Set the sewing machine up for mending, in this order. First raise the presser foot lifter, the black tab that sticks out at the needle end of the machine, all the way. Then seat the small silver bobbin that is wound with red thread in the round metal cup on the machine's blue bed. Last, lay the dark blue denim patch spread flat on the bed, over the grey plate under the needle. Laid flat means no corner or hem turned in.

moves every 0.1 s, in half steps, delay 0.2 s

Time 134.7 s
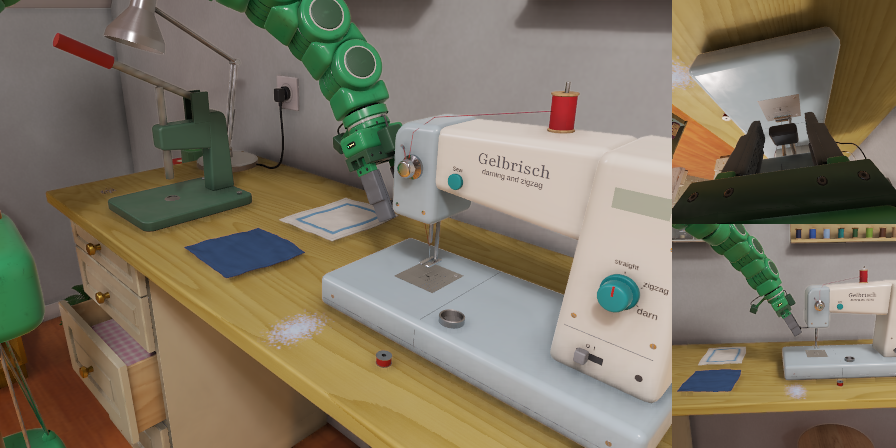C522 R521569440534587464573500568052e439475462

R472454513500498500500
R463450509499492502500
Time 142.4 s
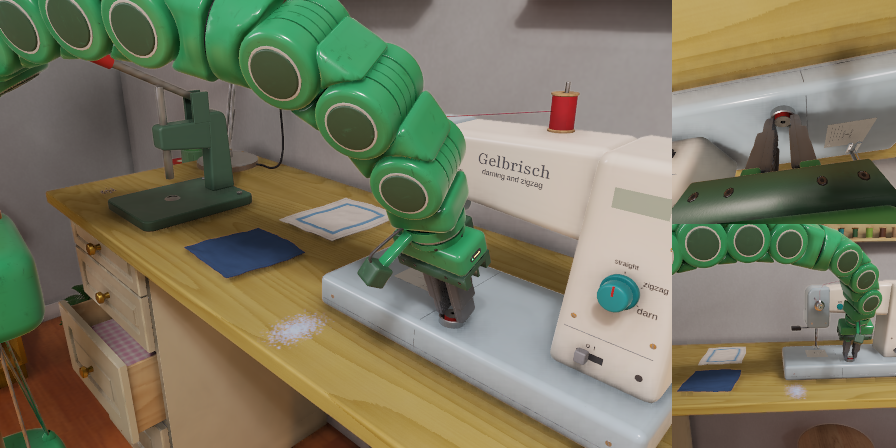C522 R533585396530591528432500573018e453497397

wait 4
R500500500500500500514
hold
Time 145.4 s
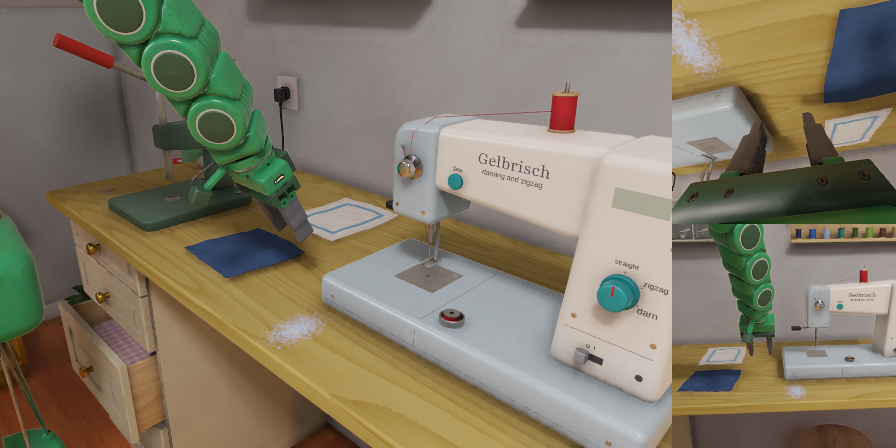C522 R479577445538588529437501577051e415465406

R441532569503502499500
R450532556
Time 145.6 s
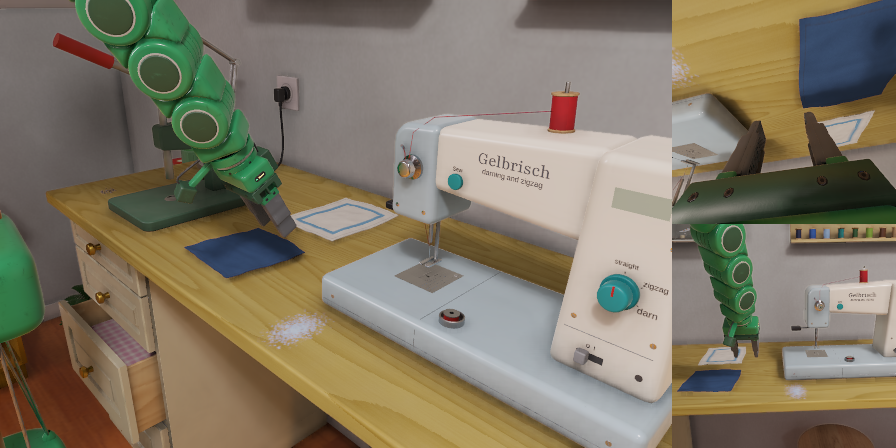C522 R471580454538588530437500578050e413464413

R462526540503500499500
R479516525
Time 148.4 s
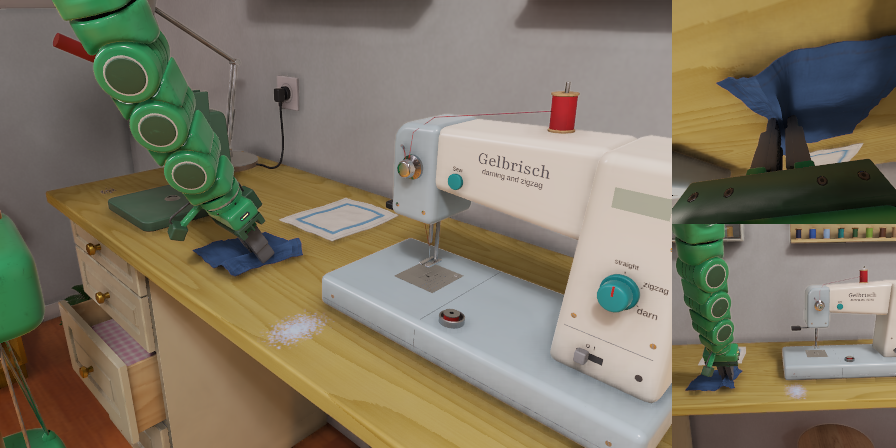C522 R465599466539586531438500578006e421478423

hold
hold
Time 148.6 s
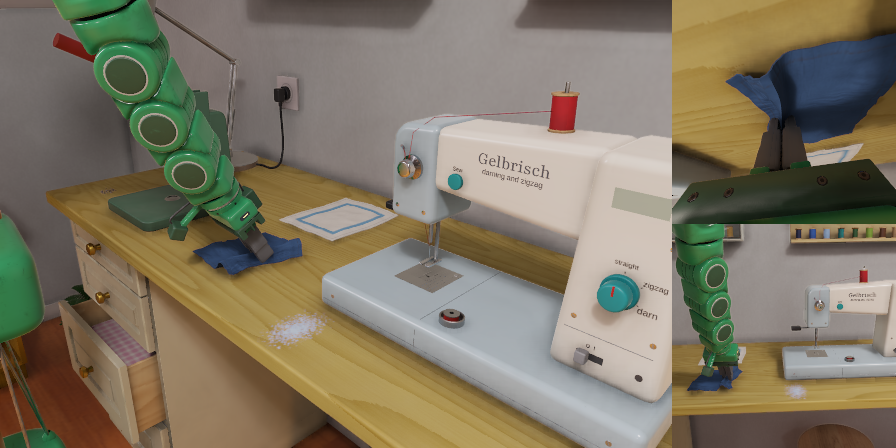C522 R465599466539586531438500578002e421478423

hold
R510496495
R521482490499498502500
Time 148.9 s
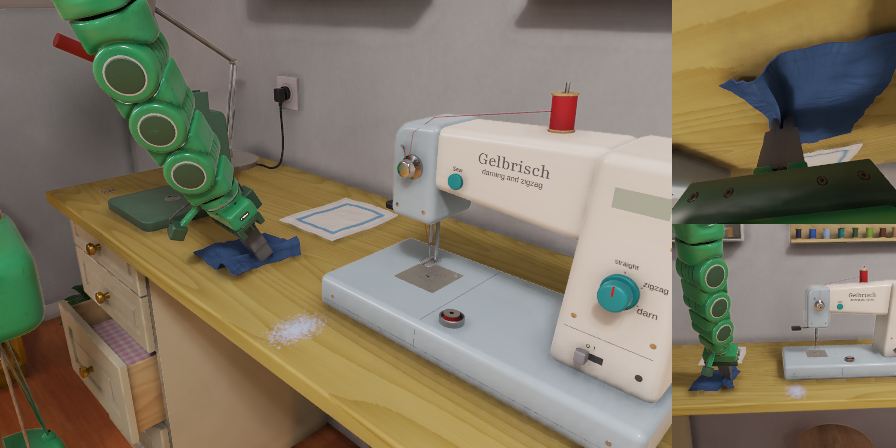C522 R465599466540586531438500578002e421478423

R534462481500496500500
R545448474
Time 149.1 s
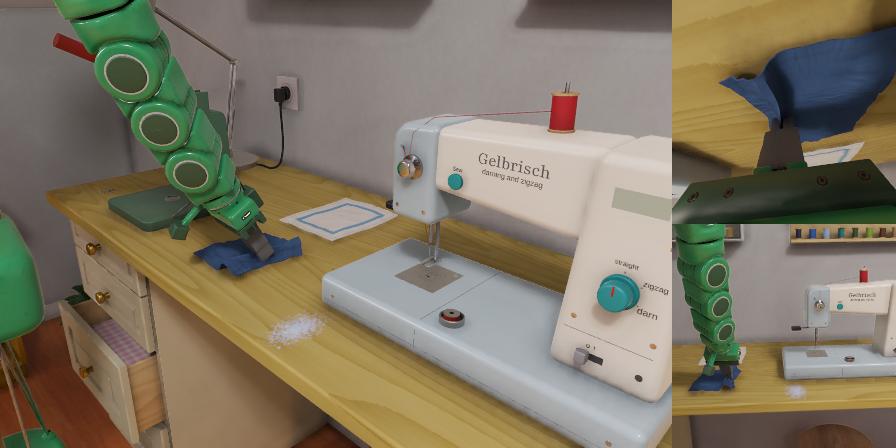C522 R466598465539587531437500578002e421478423

R551448469500498500500
R552452467500496500500
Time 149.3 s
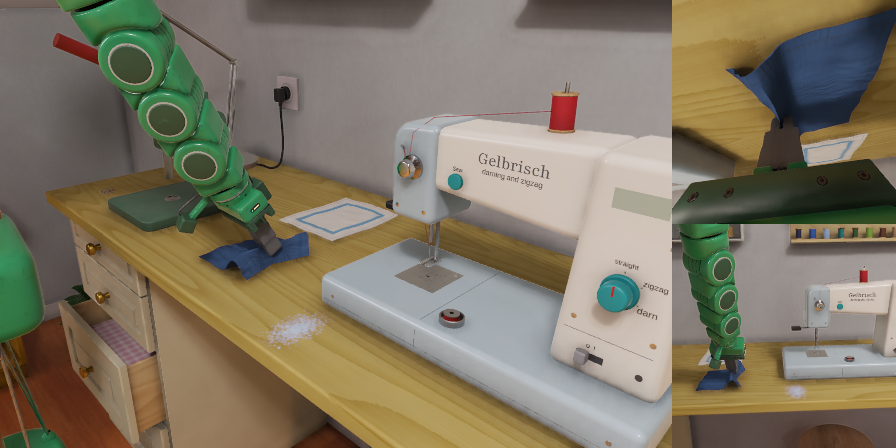C522 R470593463539586532436500577002e420475421

R558456462501496498500
R556464458501496498500
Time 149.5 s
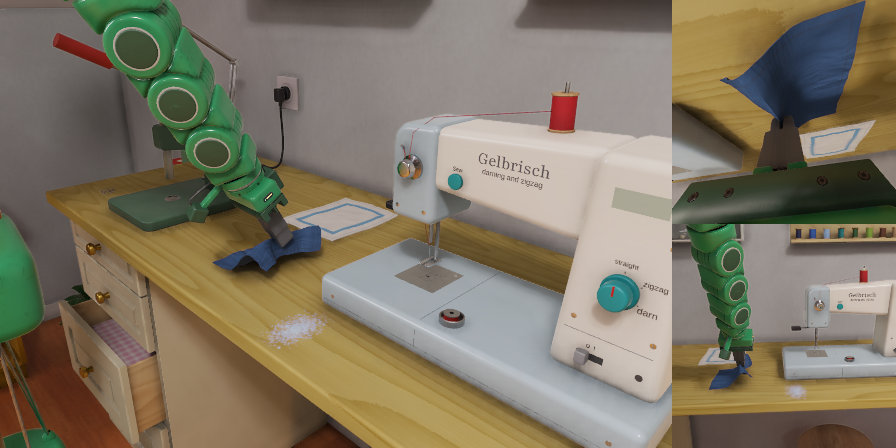C522 R476587459538587532436500576002e420472417

R557466456501496498500
R554470461
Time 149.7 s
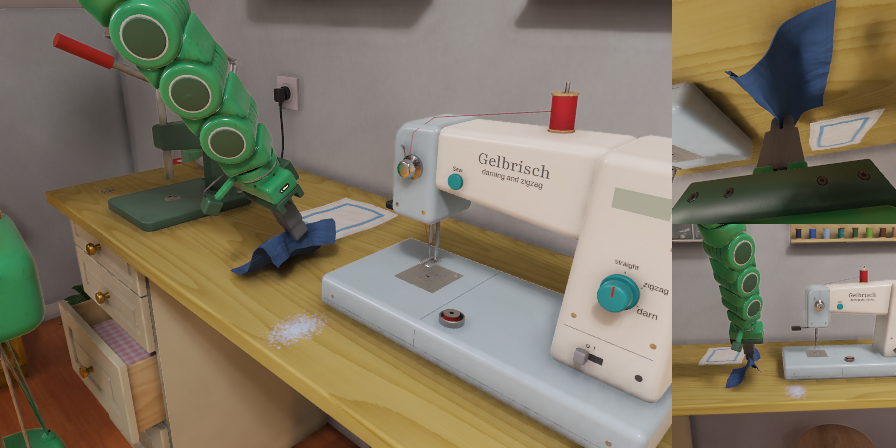C522 R483583455538586533434500575002e420471413

R542478468500498500500
R527486480
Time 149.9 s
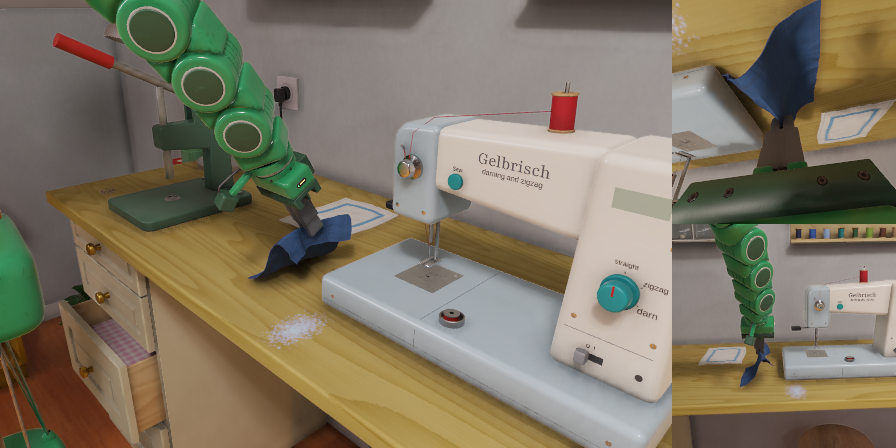C522 R489579450538586534433500574002e421471408

R514492490
hold
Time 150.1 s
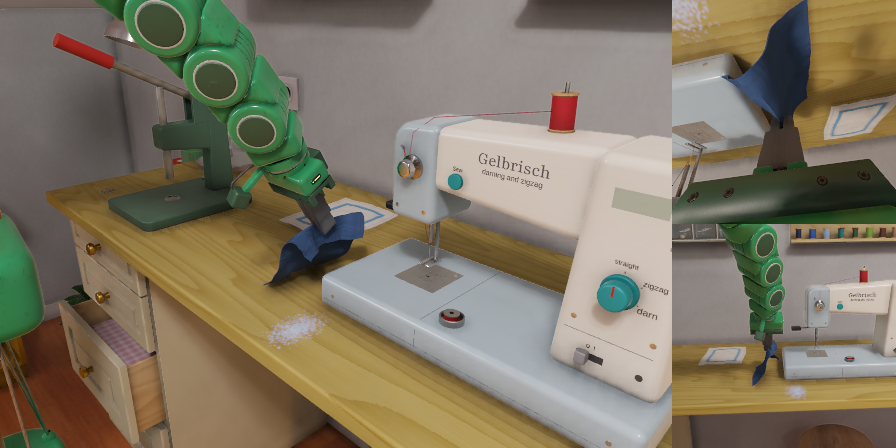C522 R493577447537586535433499574002e423471405

hold
hold
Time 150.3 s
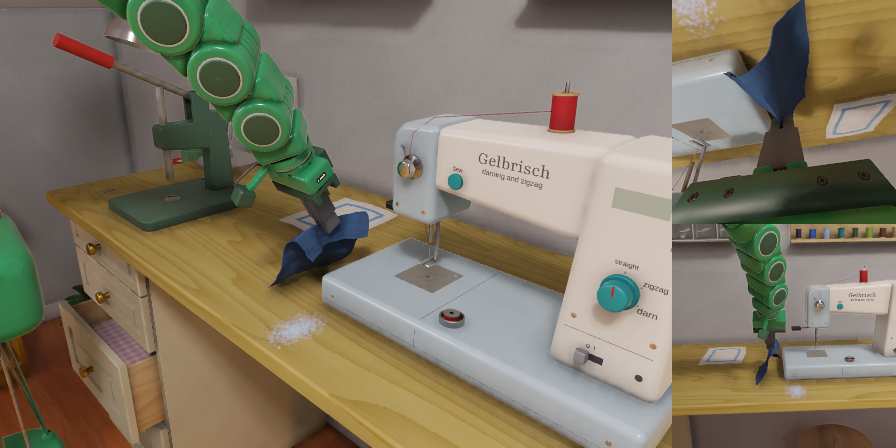C522 R494577446537586535433500574002e423471404

hold
hold
hold
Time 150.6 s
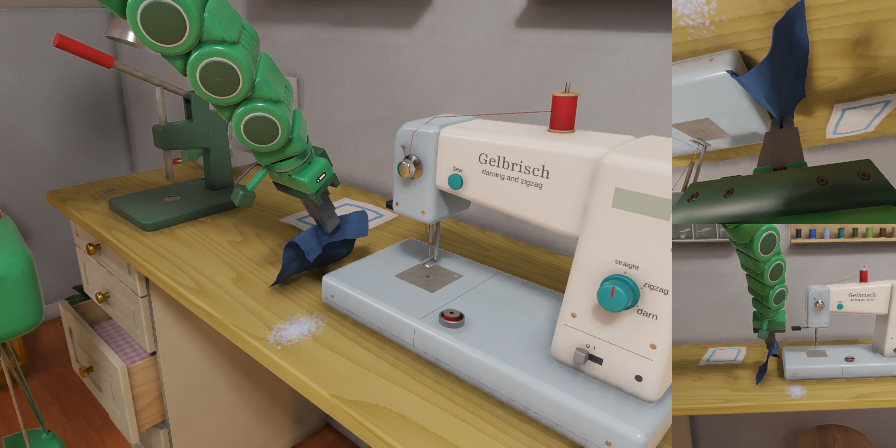C522 R494577446537586534433500574002e423471404

R513500487
R527500472
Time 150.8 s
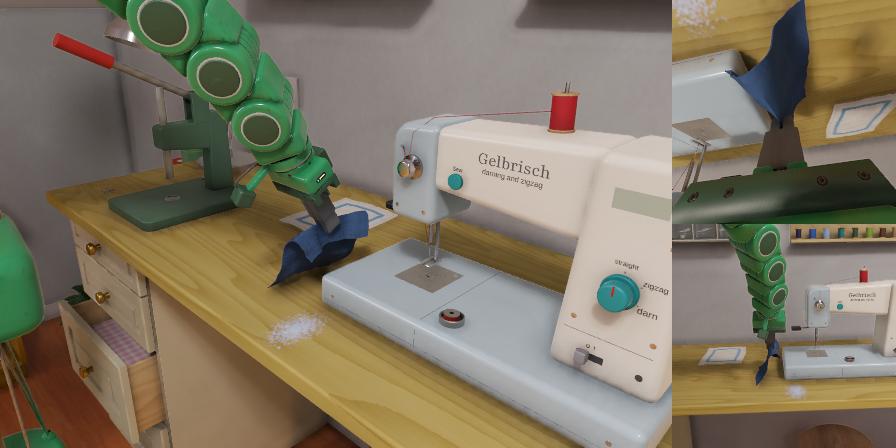C522 R494577446538586534433500574002e423471404

R538500460500498500500
R546500451
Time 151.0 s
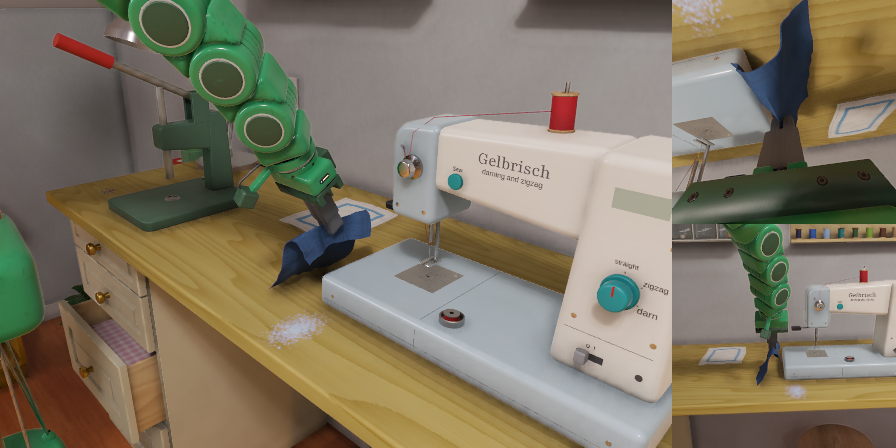C522 R496577444538586534433500574002e423472404

R552498446
R547504449
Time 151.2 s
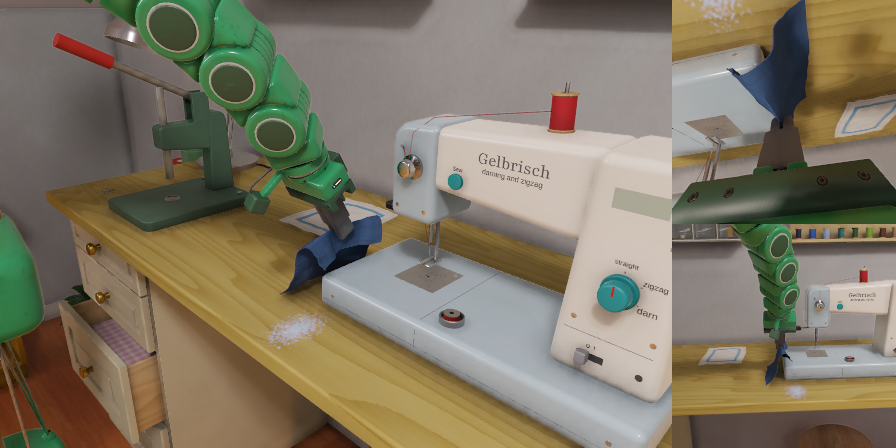C522 R500577439537586535432499573002e425474401

R533518467
R515530484
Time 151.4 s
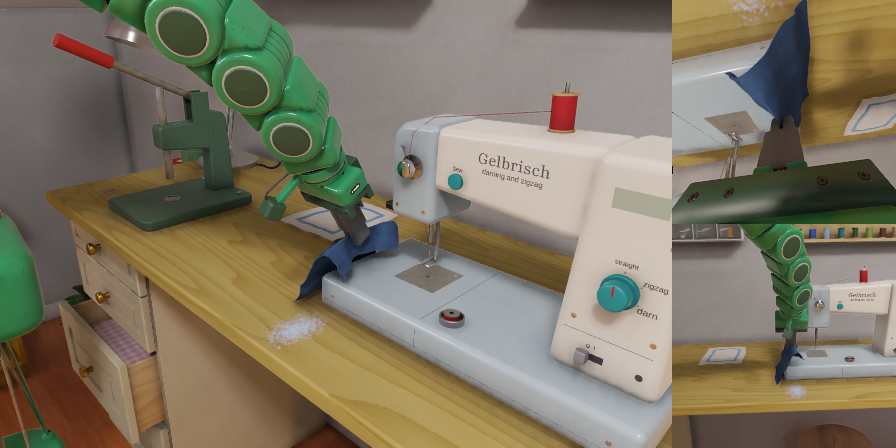C522 R506577433537586535432500573002e427477398

R500534500
R492534509
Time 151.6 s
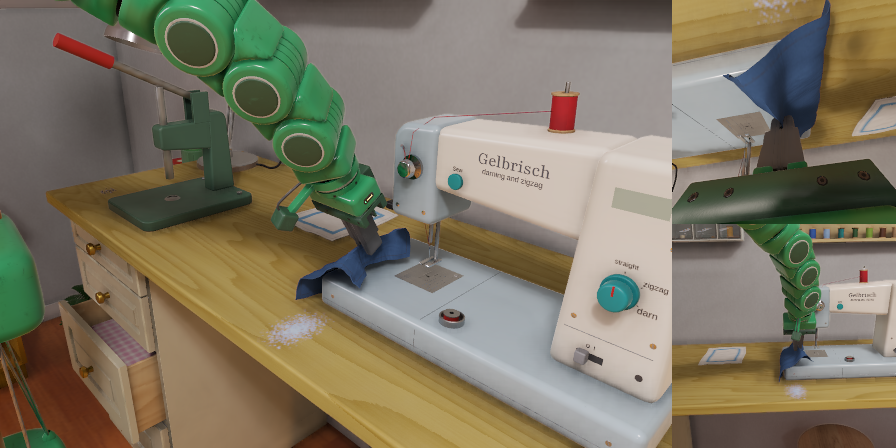C522 R509580430537586535432499573002e430480397

R492526509
R497516505
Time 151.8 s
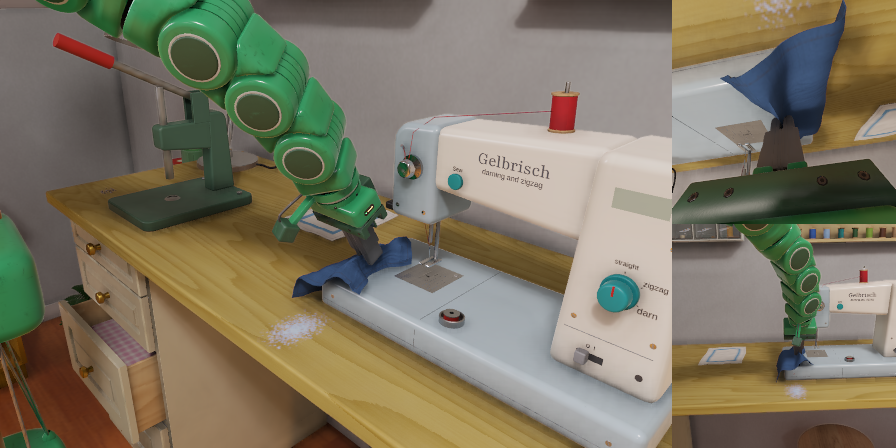C522 R509584430537586535432500573002e431483397

hold
hold
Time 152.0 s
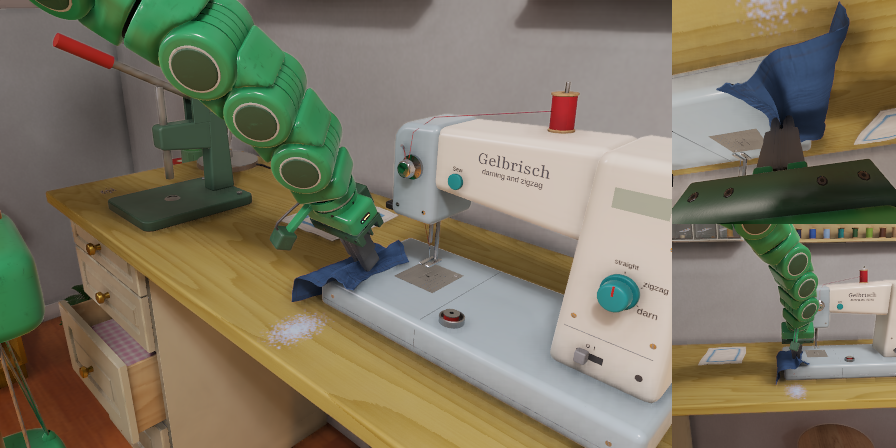C522 R508586431537586535432500573002e431484397

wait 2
R500504500500500500516
R501504498500500500534
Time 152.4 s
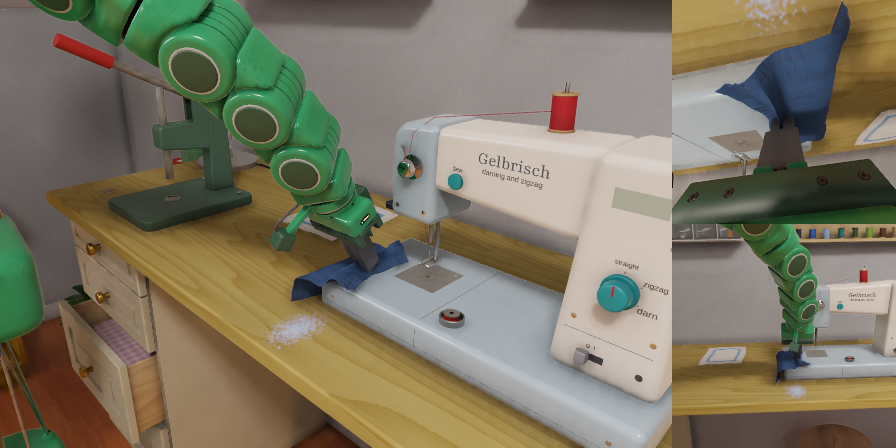C522 R508586431537586534432500574002e431485397

hold
R504504498500500500525
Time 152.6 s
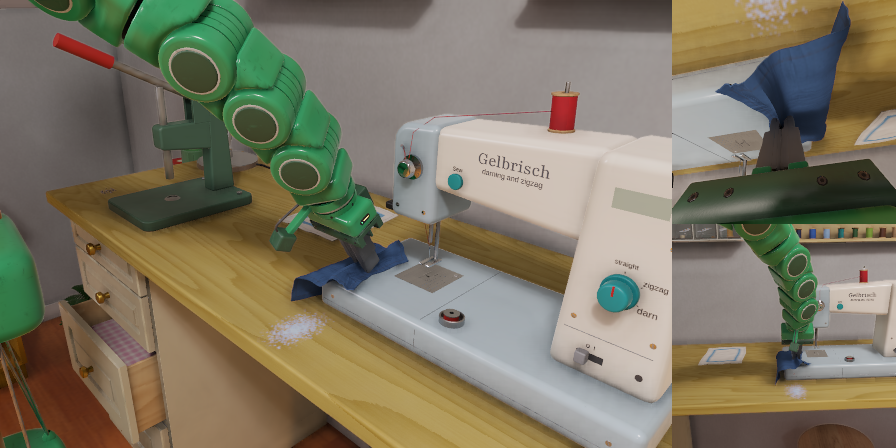C522 R508586431538586534432500574010e431485397

R505502496
R507502493
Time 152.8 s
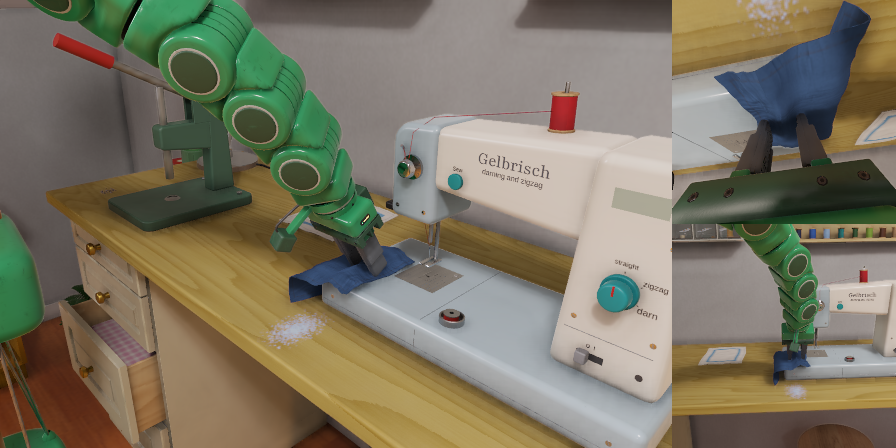C522 R508586431538586534432500574036e431485397

R514504485503500499500
R522502481504500498500
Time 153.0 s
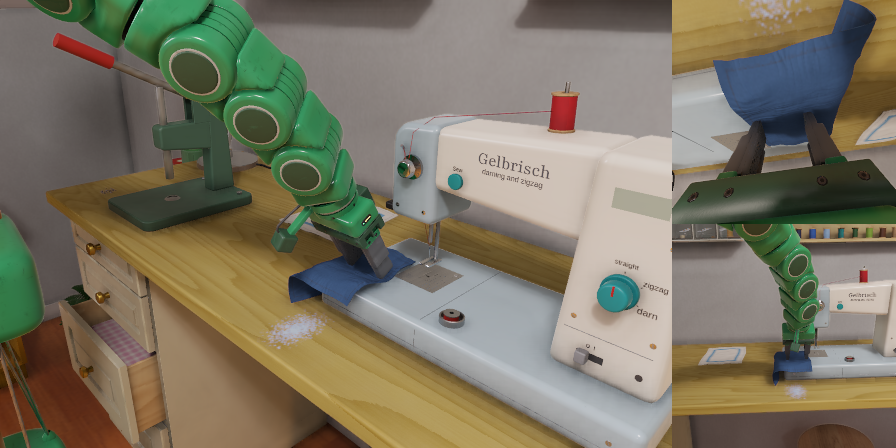C522 R509586430538586534432500574050e431485397

R529502478505500496500
R534502474505500496500
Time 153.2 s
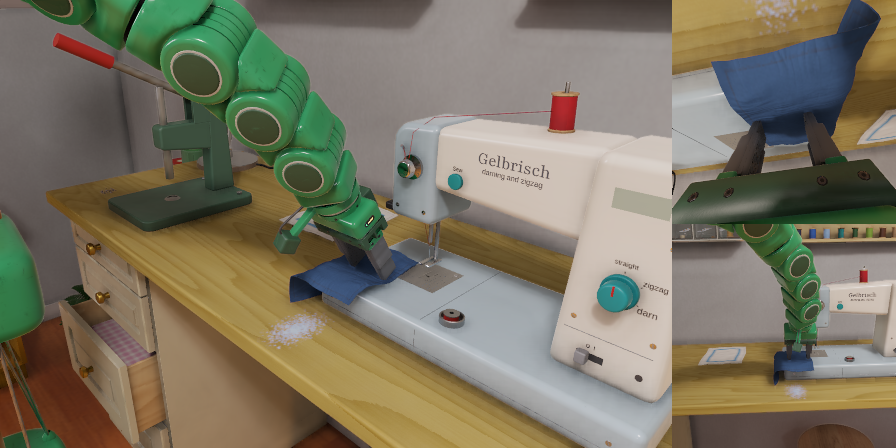C522 R510586429538586535432500574050e432486396

R536502471503500495500
R535502472504500493500e517518496
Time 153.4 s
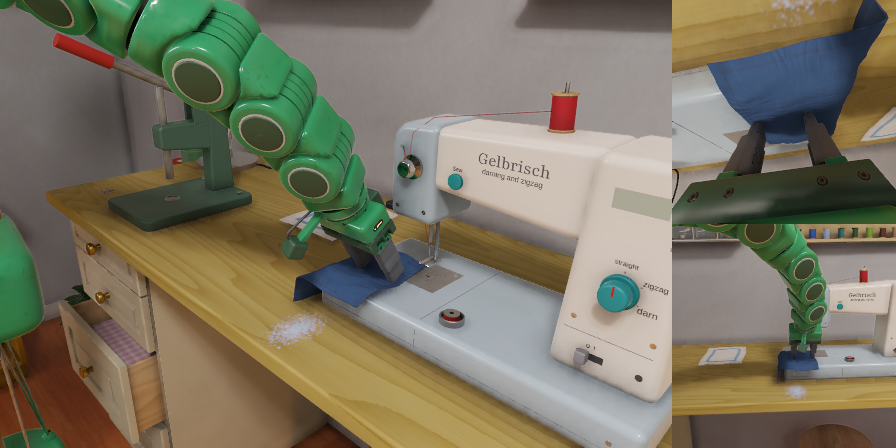C522 R513586426539584537432500574050e432489395

R534502470504500493500e522514495
R532502473505500496500e522514495
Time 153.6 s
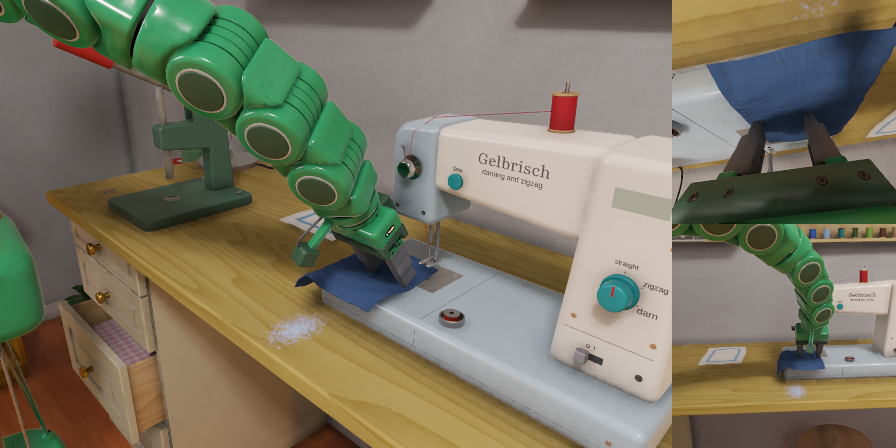C522 R517586423541583538432500573050e433491395

R529502478505500496500
R525502480
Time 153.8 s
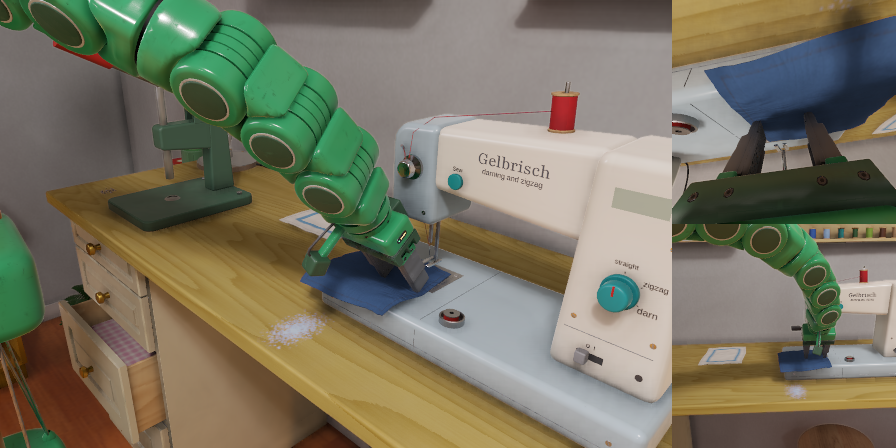C522 R521586419543581539432500573050e435493394

R514502490501502498500
hold
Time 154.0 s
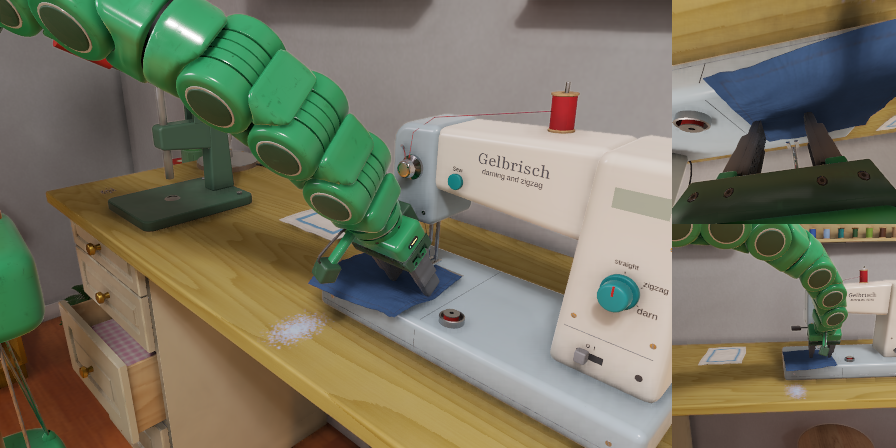C522 R524586417544580541432500573050e437494394

hold
hold
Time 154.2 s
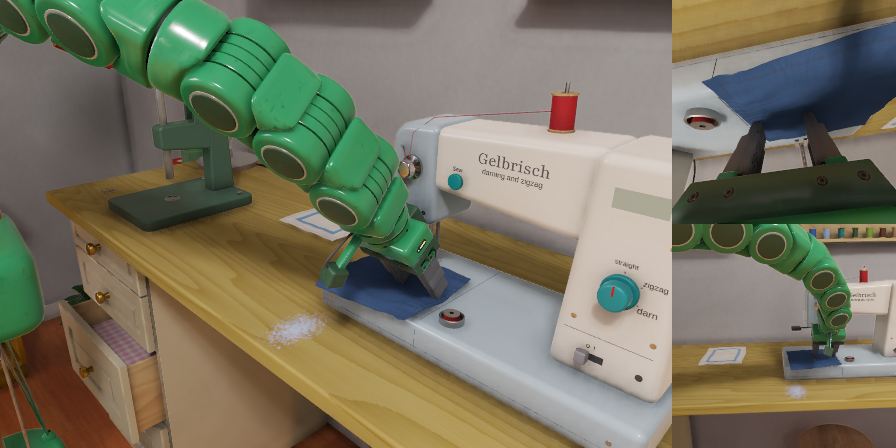C522 R526586415545580541432500574050e438495394

R497490501
R493480500498500503500
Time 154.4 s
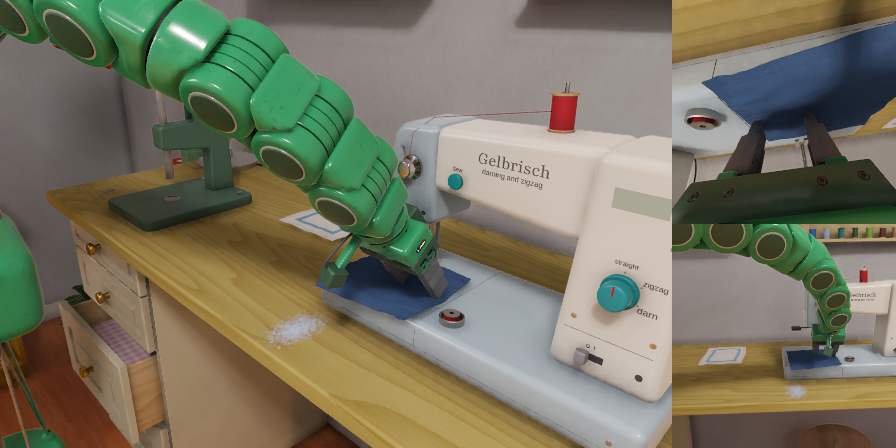C522 R526586415545580541433500574050e438495394

R477484499492500509500
R459494497486500517500
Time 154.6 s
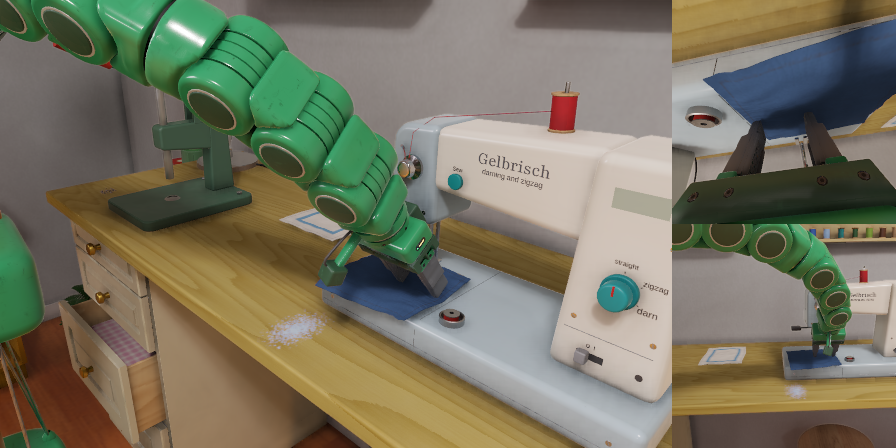C522 R525585415545580540433500574050e438495394

R449500493481498521500
R446504491480500520500
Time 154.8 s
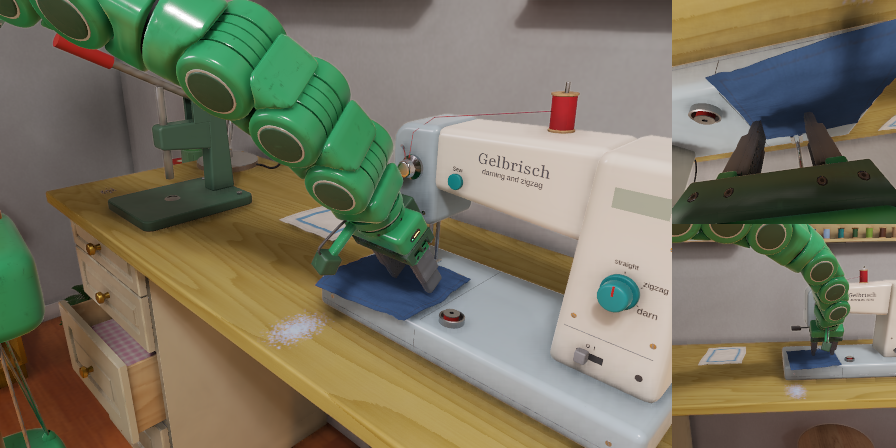C522 R522584415541583537433500574050e437491394

R457508493485500516500
R476508494490500512500
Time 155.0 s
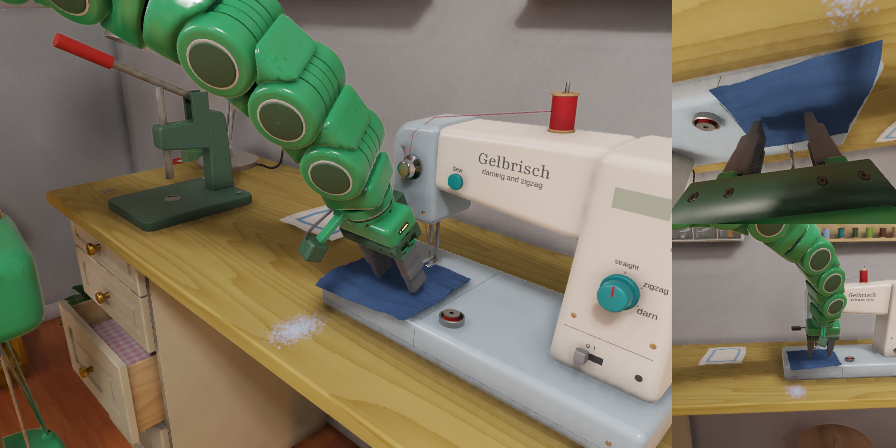C522 R516584415534589531432500574050e437486395

R488514497
R494518501
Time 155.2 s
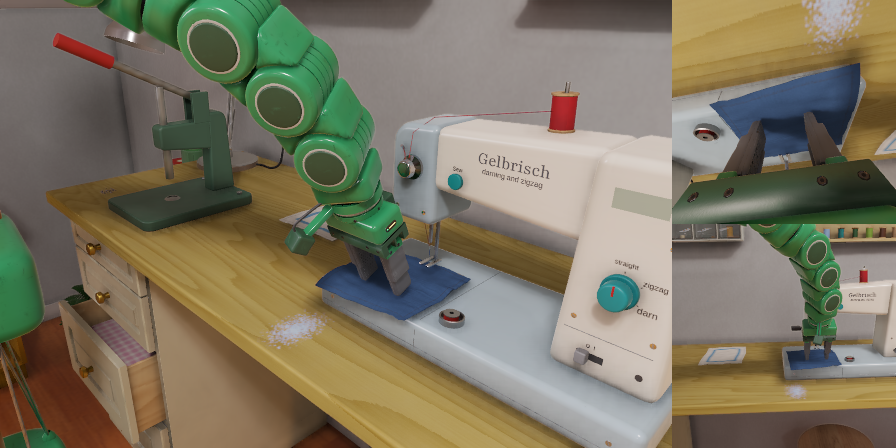C522 R512585414530592527432500574050e437482397

R506512506504500498500
R517504511508500491500
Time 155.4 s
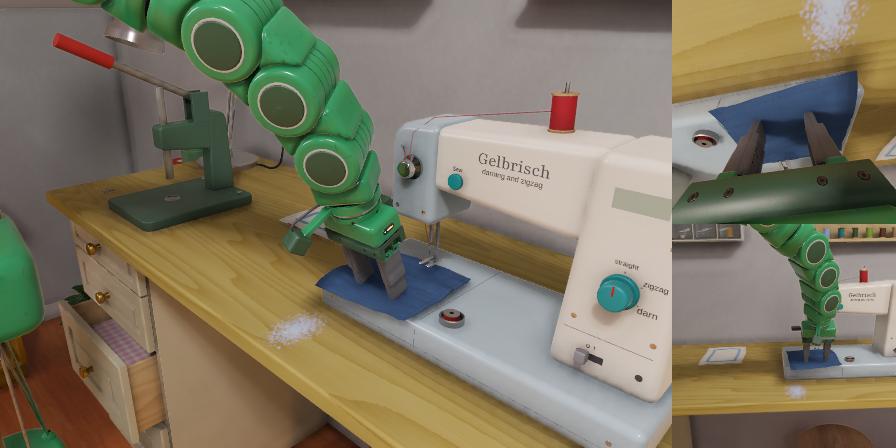C522 R511586414528593525432500574050e438482398

R526502515514500485500
R534500522516498482500
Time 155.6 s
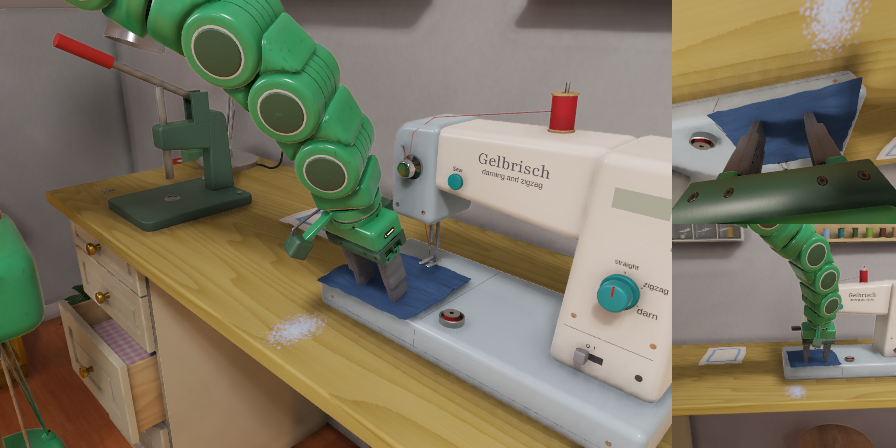C522 R512587414529592527433500574050e438483397

R536500521518498480500
R535500520518500480500
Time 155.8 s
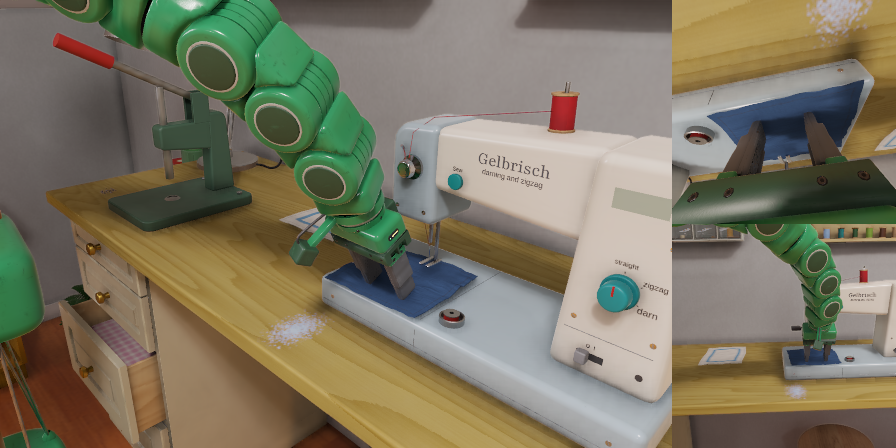C522 R515587416535588532432500574050e437485395

R526502515514502485500
R517502511509500489500
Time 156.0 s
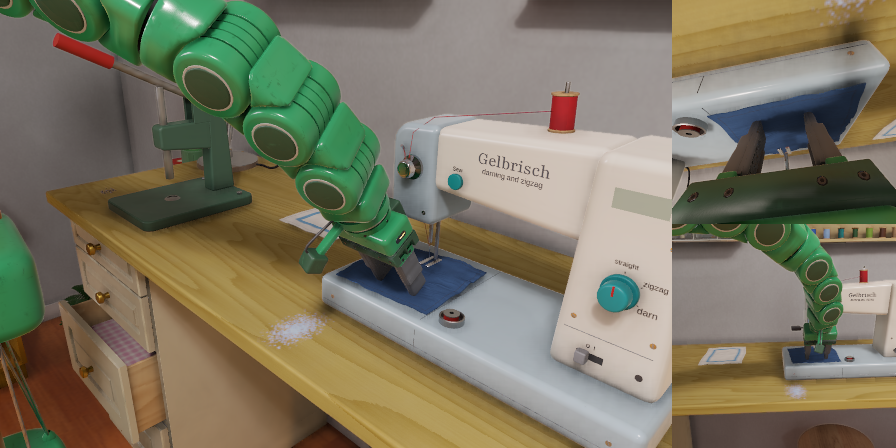C522 R519586418541583538432500573050e436489394

R510502507506500494500
hold
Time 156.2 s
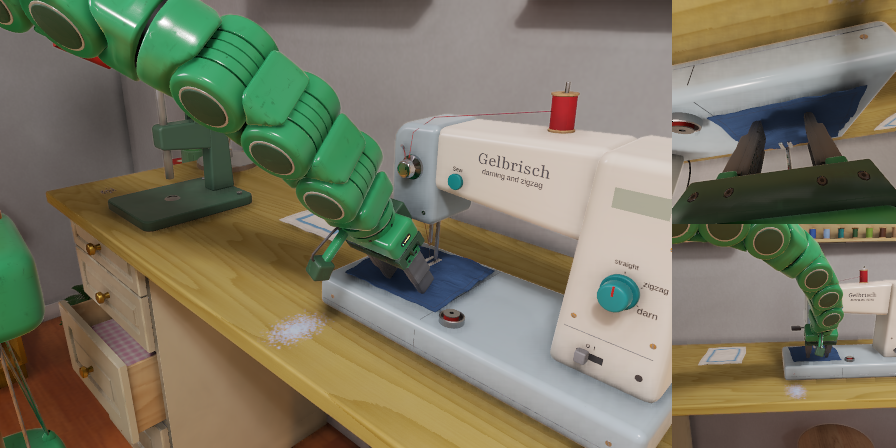C522 R522586420545579541432500574050e435493393

hold
hold
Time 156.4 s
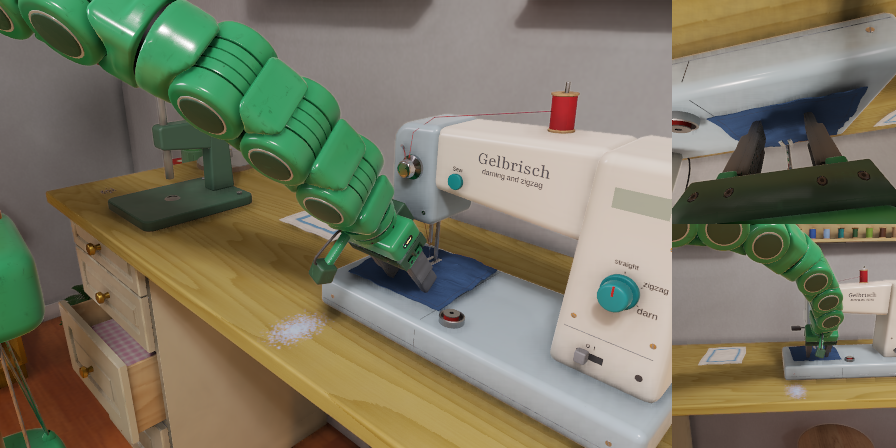C522 R523586420546578543432500574050e435495393

R495488497
R488474490499500502504
R475464476495500504500
